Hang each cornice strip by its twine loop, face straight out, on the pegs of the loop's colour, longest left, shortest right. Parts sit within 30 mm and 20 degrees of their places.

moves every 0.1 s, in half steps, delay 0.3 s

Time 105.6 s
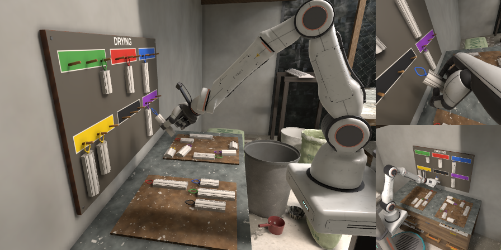C519 R469585510418557509514504599025t524534655i524598656m509563589r485560579l469559572e593486440

R501434582507500537500
R501434582507500537500
R500436584507500537500
R497436583507500537500
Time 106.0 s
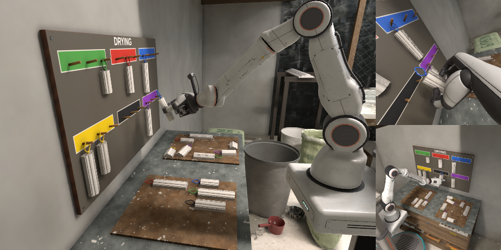C519 R469571527407535510512504599025t524534655i524598656m509563589r485560579l469559572e594487446

R495438583505502538500
R493436584505502532500
R493434582505502521500
R489430585503502512500
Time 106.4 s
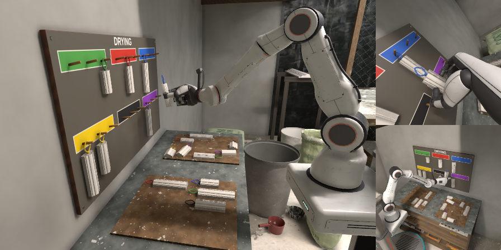C519 R468556546401509510510504599025t524534655i524598656m509563589r485560579l469559572e590492455

R487432583
R484438578
R477444569
R473460550500502500500
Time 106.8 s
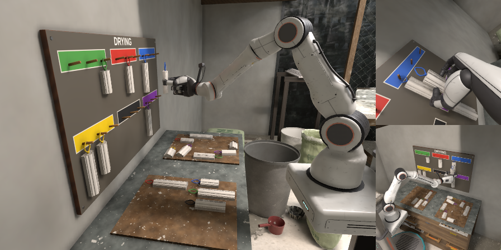C519 R466542564401495510510503599025t524534655i524598656m509563589r485560579l469559572e588496463

R474474529
R484486512
hold
R499494496
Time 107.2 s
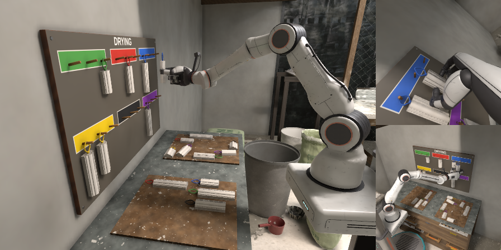C519 R461533577401496510509504599025t524534655i524598656m509563589r485561579l469559572e585500468

hold
R497496497
R489492496
R477486497502500501500
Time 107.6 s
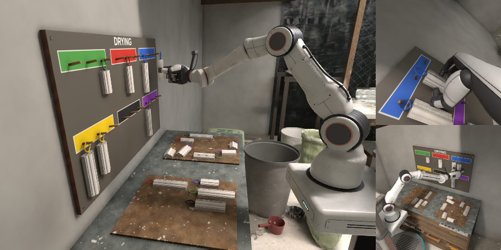C519 R459532578401495510510503599025t524534655i524598656m509563589r485561579l469559572e585501469

R467488500504500501500
R466496502
R466500504
R470506503
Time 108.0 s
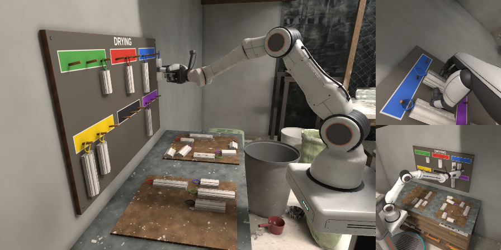C519 R455530578401495510510502599025t524534655i524598656m509563589r485561579l469559572e582503470

R478514503
R490518500
R498512499
hold
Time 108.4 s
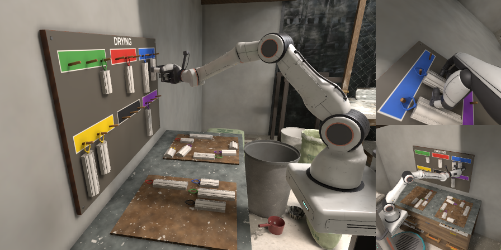C519 R447532580401495510510502599025t524534655i524598656m509563589r485561579l469559572e577508472

hold
hold
hold
hold
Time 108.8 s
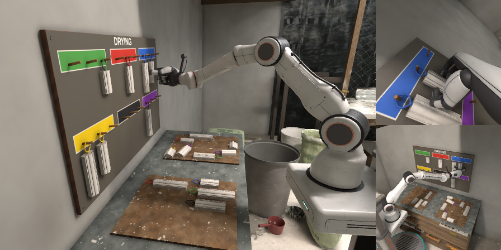C519 R446534580401495510510502599025t524534655i524598656m509563589r485561579l469559572e577509472

R503496495502500500500
R502496493
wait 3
Rt500504499i501496499
Rt499500500i500499500
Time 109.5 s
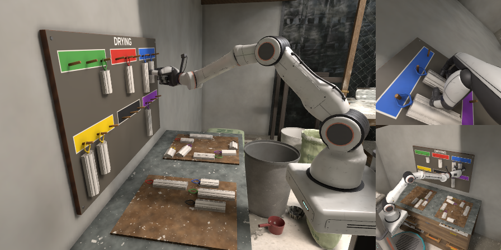C519 R446534580401495510510501599025t524534655i524598656m509563589r485561579l469559572e577509472

R503498497t500499500i500501500
Rt500498500i500501500
R503496497t500498500i500502500
Rt499497502i499502501
hold
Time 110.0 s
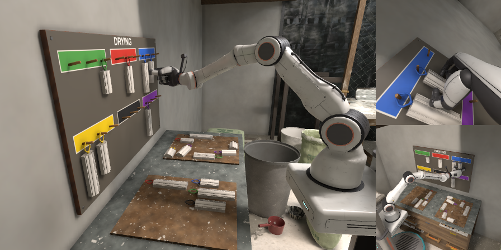C519 R446534579401495510510501599028t524532655i523600657m509563589r485561579l469559572e577509472

Rt500499501m500499505r500498503l500499502
Rt500501500m500499508r501496504
R505498497m500500508r501498508l500499506
Rt499501500m500500508r501499506l501496506
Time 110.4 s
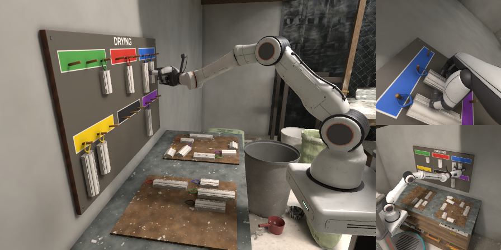C519 R446534579401495510510501599032t523529657i523602658m509563591r485560580l469559572e577509472

Rm500499507r500500504l501498508
Rm500499506r499500503
Rr499500503l501501504
Rr500500503l501500502
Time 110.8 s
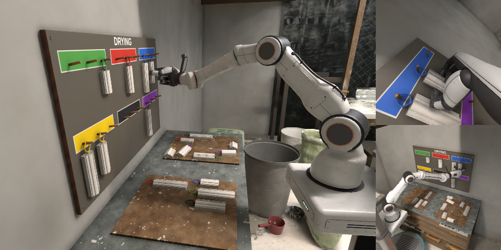C519 R447534579401495510510501599030t523530657i523602658m509562602r487557588l469555580e577509472

R511498495498500499500t499498504i499502504r500500503l501500502
R529498493497502497500r500500503
R547500491492504494500t499499502
R559506490484504485500
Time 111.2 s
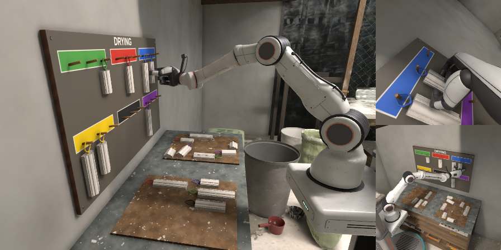C519 R447535579401495510510502599031t523530658i523603659m509562605r486557592l470556584e577508472

R564512491479504480500
R564516493476504477500
R561524496474506475500
R561528498474508475500t500500501
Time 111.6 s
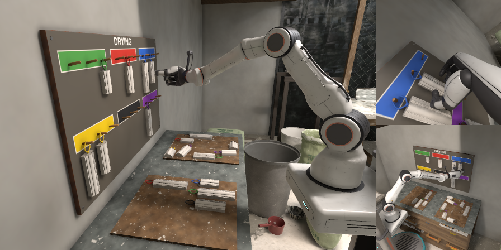C519 R459537578401506514514511598032t522529660i522604662m509562605r486557593l470556585e585499467

R563534497476508475500
R565538497476508475500
R569544498476512475500
R569548498475514473500
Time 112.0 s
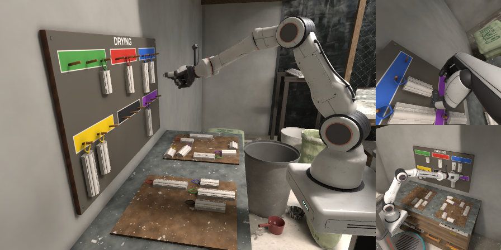C519 R473545578405525516523526594033t522529660i522604662m509562605r486557593l470556585e592493462

R572552499475514473500
R572554501477514475500
R572556501477516475500
R572560499477516475500
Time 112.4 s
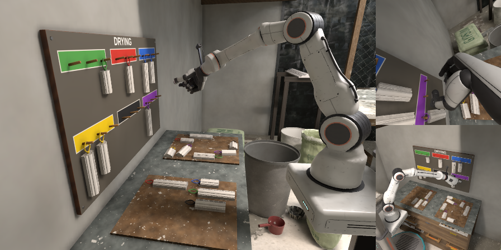C519 R488556578413545519537537585032t522529661i522604662m509562605r486557593l470556585e596491460

R572560499478518476500
R574562499478518476500
R574564499477518475500
R572564499477520475500
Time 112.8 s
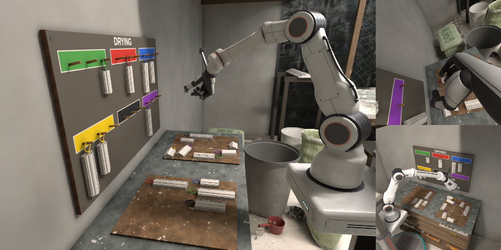C519 R504570579424562520554542573032t522529661i522604662m509562605r486557594l470556585e597491461

R570564500478520476500
R572566499478520476500
R572566499480522476500
R567566498480522476500
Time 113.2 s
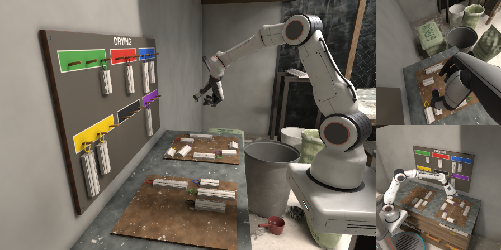C519 R520585579439577518570542557032t522529661i522604662m509562605r486557594l470556585e596493465

R566564499480522476500
R566566499482522476500
R564566499482524476500
R561564498482524476500
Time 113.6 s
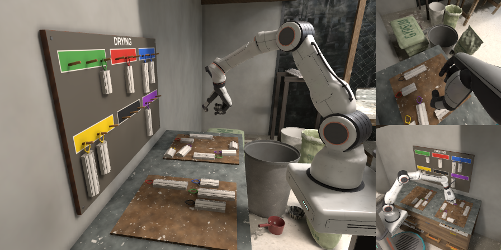C519 R536599579455588514585537539032t522529661i522604662m509562605r486557594l470556585e593499472

R559564498484524475500
R555562499486524477500
R553562500487526479500
R551560498487528479500
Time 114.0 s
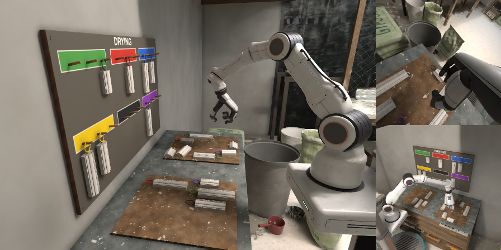C519 R550614579473596509595525519032t522529661i522604662m509562605r486557594l470556585e589508481

R545556498489528478500
R540554497491528480500
R532552496493524481500
R522544499495516487500
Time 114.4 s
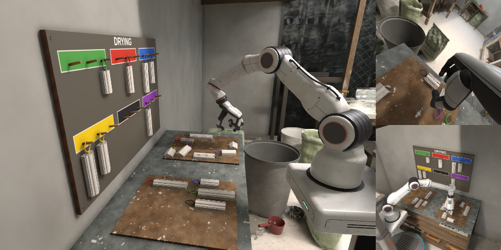C519 R561627579490599503599510497032t522529661i522604662m509562605r486557594l470556585e585521491

R514530499496510493500
R508512498
hold
hold
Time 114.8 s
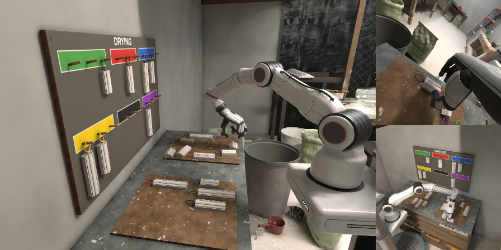C519 R567636579500600500599500483032t522529661i522604662m509562605r486557594l470556585e582534497

hold
hold
hold
R500498498
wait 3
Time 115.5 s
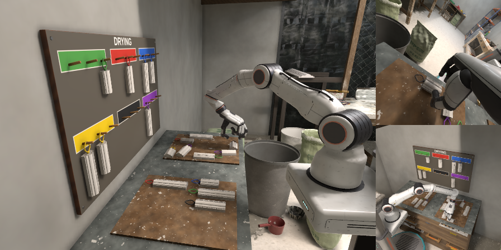C519 R567637579500600500599500483032t522529661i522604662m509562605r486557594l470556585e582534497

R502514501502502500500
R505530505
R507544502
R504546501500502500500
R502540500
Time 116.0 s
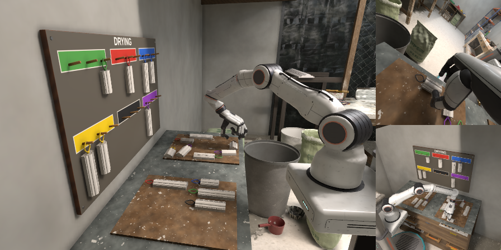C519 R567639579500600500598500482032t522529661i522604662m509562605r486557594l470556585e582537498

R501532498
R500516498
hold
hold
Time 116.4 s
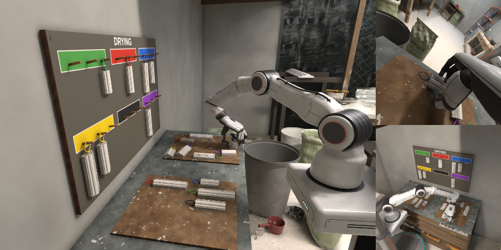C519 R568648580501600500598499481032t522529661i522604662m509562605r486557594l470556585e581543500

Rt501499500
Rt502501495i501498495
R501502498t503507495i502492495
R501502498t502511496i502489496
R501502498t500501501i500499500l500500499
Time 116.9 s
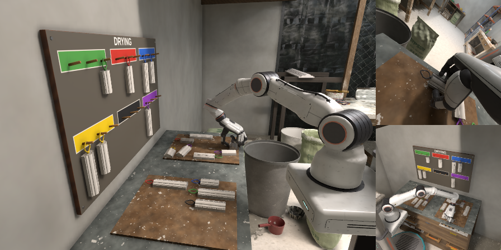C519 R568650580500600500598500481031t522530659i522603660m509562605r486557594l470556585e581543500

R501502498t499502501i500498500m500500496r500501496l500500497
R501504498t500506499i501494498m500499495r500500496l501500496
R501504498t500508498m500500495r500500496l501501496
Rt501510495i501491496m500500495r500500496l501501496
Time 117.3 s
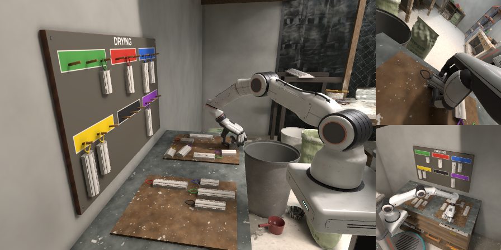C519 R568650580501600500598499481026t523533657i523599658m509562604r486557593l470556584e581543500

Rm500500496r500500496
Rt501509496m500500496r500501496l501501497
Ri501492497m500500496r500501496l500501497
R501496498m500500496r500501496l500501497
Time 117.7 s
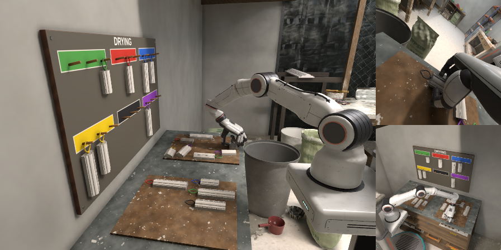C519 R568651580501600500598499481024t523534655i524598656m509561597r486557587l470557579e581544500

R499480496500498502500m500500496r499501496l500501497
R496460493501496504500
R491442488503490512500m500502498r499502498l500501498
R488440482502482518500
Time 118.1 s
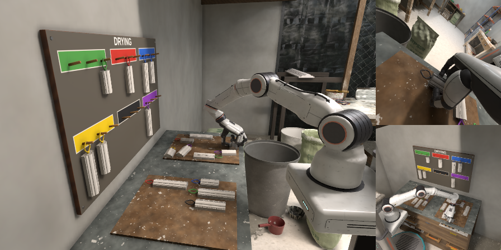C519 R568650579500600500598500482024t523534655i524598656m509561592r486559582l470558575e581542500

R485442479502476524500
R482450478502474526500m500501499r500502499l500500499
R478454476505476528500
R473456474507478527500
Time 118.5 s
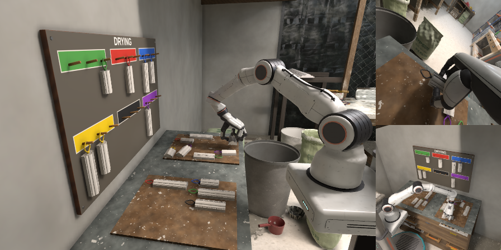C519 R564638576488599501599512494025t523534655i524598656m509563590r485560580l469559573e585524493

R470456470509480529500
R465456467511480528500
R461456466513480528500
R457456465515480527500
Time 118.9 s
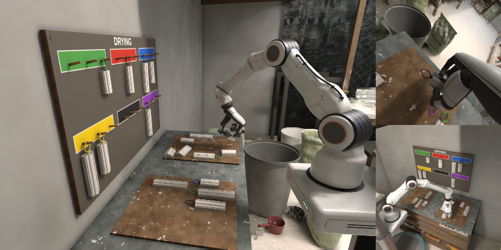C519 R557629571467595502594532513025t523534655i524598656m509564589r486562579l468559572e592508483

R453458466517482527500
R448460465517482529500
R442460463517482529500
R440462463519482526500
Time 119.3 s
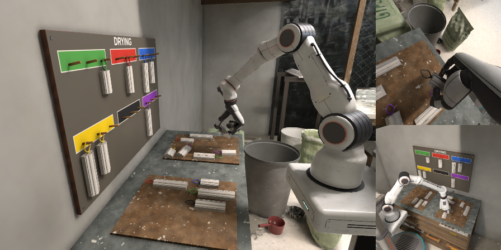C519 R546620564449586506583548530025t523534655i524598656m509564589r486562579l468559572e598496470

R435462462521482526500
R431464461521482526500
R427464462521484526500
R423466463523484525500
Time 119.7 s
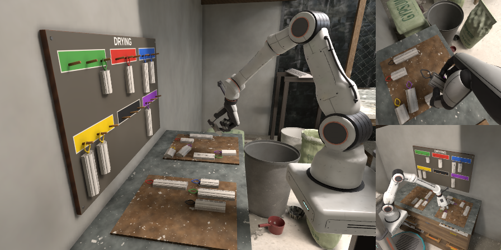C519 R532612556432572509566557548025t523534655i524598656m509564589r486562579l468559572e602489460

R421468461523484525500
R416468460524484525500
R415470465524484523500
R414472465524486523500
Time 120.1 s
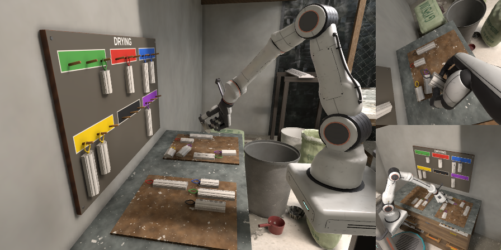C519 R515604548418557510549558565025t523535655i524598656m509564589r486562579l468559572e603486453

R411474464525488521500
R407476465527490520500
R408476468527490520500
R409478470529492520500
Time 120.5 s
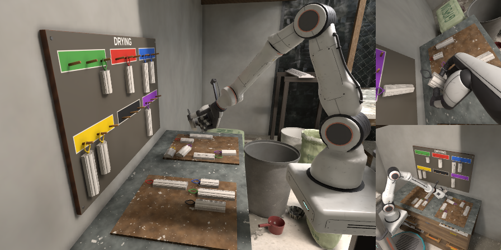C519 R496597541409541510532551580025t523535655i524598656m509564589r486562579l468559572e599487452

R409480472531494519500
R411482474531494519500
R419484478531496519500
R425488481533500519500
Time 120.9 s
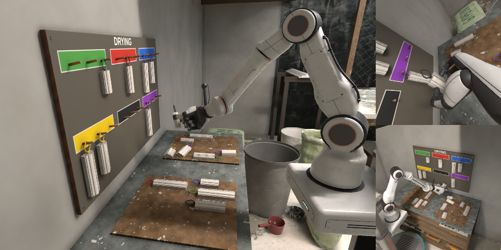C519 R476591535404525512521536591025t523535655i524598656m509564589r486562579l468559572e588492453

R430492484533504517500
R435494487532504515500
R444496491528504512500
R456498496519504510500
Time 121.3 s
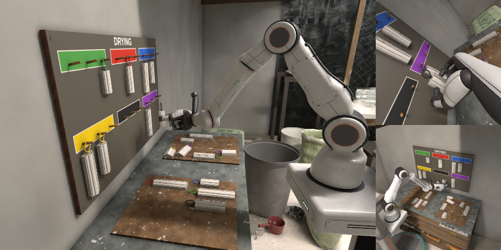C519 R460587531402510516517516597025t523535655i524598656m509564589r486562579l468559572e574501455

R475498498510502508500
R491498498
hold
hold
